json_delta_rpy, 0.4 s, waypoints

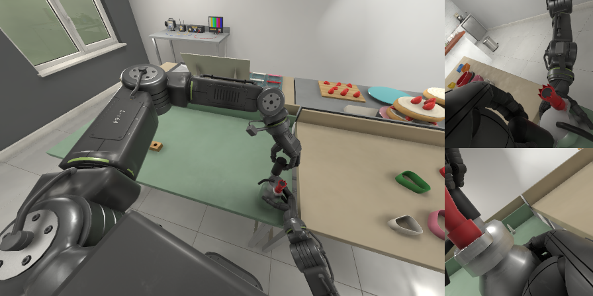R 420 -15 881, 34 92 -20, 94 -34 0, 66, tips 14 0 104, 18 78 105, 4 79 105, -10 79 102, -21 76 91. L 449 -4 1016, 0 1 -100, 21 98 1, 25, tips 13 -21 104, 20 -58 105, 5 -59 105, -8 -34 49, -18 -34 44. Base. Head 27 48. Camera 121 36 1396, 59 30 -75, 45 -89 0

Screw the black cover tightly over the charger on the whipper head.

{"right": {"position": {"x": 0.9, "y": -0.1, "z": -3.3}, "rotation": {"roll": -0.2, "pitch": 0.2, "yaw": 0.0}, "grip": 0.65, "thumb": {"thumb_x": -1.5, "thumb_y": 49.0, "thumb_z": -12.0}, "index": {"index_x": -2.5, "index_y": -30.9, "index_z": -3.1}, "middle": {"middle_x": -0.6, "middle_y": -14.9, "middle_z": -0.9}, "ring": {"ring_x": 0.0, "ring_y": -6.9, "ring_z": 0.3}, "little": {"little_x": -0.4, "little_y": -2.5, "little_z": 0.8}}, "left": {"position": {"x": 0.4, "y": -0.9, "z": -0.6}, "rotation": {"roll": -0.6, "pitch": 0.3, "yaw": 16.1}, "grip": 0.38, "thumb": {"thumb_x": -0.1, "thumb_y": 4.3, "thumb_z": 0.0}, "index": {"index_x": -0.4, "index_y": -2.0, "index_z": -0.4}, "middle": {"middle_x": 0.0, "middle_y": -1.9, "middle_z": -0.2}, "ring": {"ring_x": -0.2, "ring_y": 1.0, "ring_z": 0.0}, "little": {"little_x": 0.2, "little_y": 0.0, "little_z": -0.2}}, "base": {"forward": 0.2, "left": -0.5, "turn_left": 0.0}}
